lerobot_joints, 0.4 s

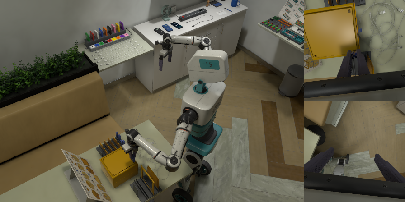R joints 125 40 -110 82 -64 98 -142, 501 -259 393, 0 0 -100, 0 -100 0, 128. L joints 112 110 -103 115 -93 98 -15, 276 525 221, 4 -1 -100, -35 -94 0, 15. Torso joints 391. Base. Camera -399 1376 1906, 37 -59 -72, -84 -55 2
{"right_j1.pos": 125.4, "right_j2.pos": 40.3, "right_j3.pos": -110.3, "right_j4.pos": 81.5, "right_j5.pos": -64.5, "right_j6.pos": 97.7, "right_j7.pos": -141.8, "right_grip.pos": 100, "left_j1.pos": 111.6, "left_j2.pos": 110.2, "left_j3.pos": -102.7, "left_j4.pos": 115.3, "left_j5.pos": -92.8, "left_j6.pos": 97.6, "left_j7.pos": -14.9, "left_grip.pos": 12, "t1.pos": 390.7, "forward.pos": 0.0, "left.pos": 0.0, "turn_left.pos": 0.0}

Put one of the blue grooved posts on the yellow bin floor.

{"right_j1.pos": 125.2, "right_j2.pos": 40.3, "right_j3.pos": -110.3, "right_j4.pos": 81.7, "right_j5.pos": -64.6, "right_j6.pos": 97.4, "right_j7.pos": -141.8, "right_grip.pos": 100, "left_j1.pos": 114.3, "left_j2.pos": 120.0, "left_j3.pos": -102.3, "left_j4.pos": 116.9, "left_j5.pos": -91.0, "left_j6.pos": 91.3, "left_j7.pos": -21.6, "left_grip.pos": 0, "t1.pos": 391.5, "forward.pos": 0.1, "left.pos": -0.1, "turn_left.pos": 0.0}
